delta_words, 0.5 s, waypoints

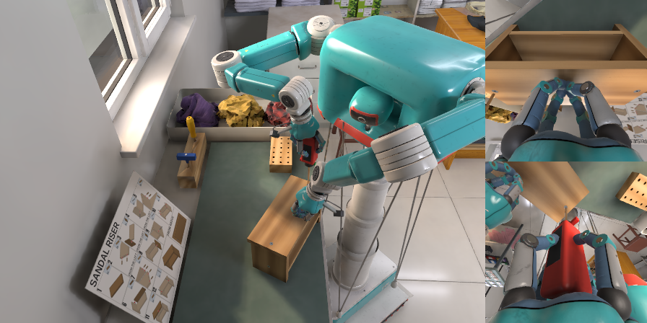R 152 746 850, 23 97 6, 52 -18 84, 35, tips 0 -23 122, 23 0 121, 0 26 122, -26 0 122. L 114 900 723, -30 94 18, 20 25 -95, 0, tips 0 3 122, 6 0 122, 0 -4 123, -6 0 123. Base. Camera 1090, -5 68 73, 100 7 0

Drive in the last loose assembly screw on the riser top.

R left 1 up 18 tipaway 0 close 15t500534478i458502466m498455465r544502466 L right 1 down 4 tipaway 0t500469472i459500455m500541452r542500452 B500500500
